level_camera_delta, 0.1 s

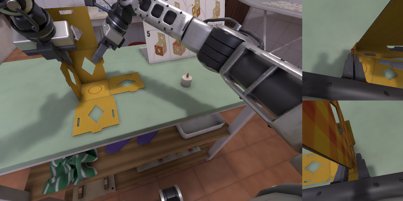R -193 214 411, -65 72 -22, -31 1 95, 18. L -263 199 360, -16 87 47, 95 0 32, 1. Base. Camera 313, 0 72 69, 100 0 0

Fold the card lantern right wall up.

R519496506498501509497 L500500500500500500499
